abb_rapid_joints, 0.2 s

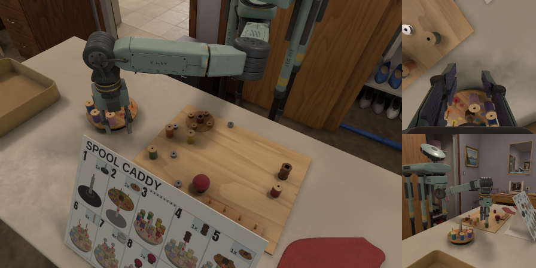R joints -25 104 87 78 77 95 74, 796 -152 115, 0 -1 -100, 79 -61 1, 43. Torso joints 593. Base. Camera 1168 325 709, -60 -32 -73, -52 85 5
MoveAbsJ [-25.5,103.8,87.1,78.3,76.9,95.0,73.7], vmax, fine, tool0;
g_MoveTo 43.4;
Set_torso [592.6];
Set_base [0.0,0.0,0.0];

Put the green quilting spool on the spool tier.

MoveAbsJ [-32.3,103.2,86.7,83.5,77.2,94.3,75.1], vmax, fine, tool0;
Set_base [-0.1,0.0,0.0];
